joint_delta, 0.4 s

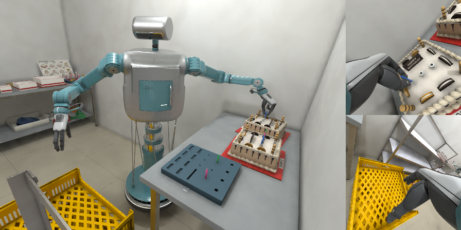R joints -37 45 37 123 54 -57 2, 325 -465 34, 0 0 -100, 100 0 0, 96, tips 15 -12 123, 21 106 124, 4 106 125. L joints 126 128 -109 81 79 -55 -11, 197 757 102, 0 0 -100, -82 -58 0, 0, tips 15 -36 125, 16 -57 126, 7 -45 62. Torso joints 315. Base. Camera 1135 -107 506, -90 20 -38, 19 98 5

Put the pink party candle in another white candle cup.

R500500501501501499500500 L469496578565483433559507t500505500i499494500m500503507 B500500500
